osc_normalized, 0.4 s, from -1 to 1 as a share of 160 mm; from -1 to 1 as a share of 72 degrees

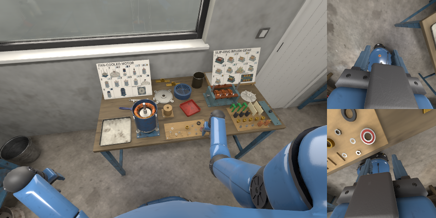R 484 -413 61, 1 -1 -100, -35 -94 0, 54. L 330 447 223, 13 11 -99, 67 -75 0, 58. Base. Head -13 53. Camera 98 -8 953, 59 -14 -79, -22 -98 0

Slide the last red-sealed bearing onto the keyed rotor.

[0.001, -0.002, -0.002, 0.000, 0.000, 0.000, -0.14, 0.000, -0.002, 0.001, 0.000, 0.000, 0.000, -0.22, 0.170, -0.273, 0.074, 0.000, 0.000]
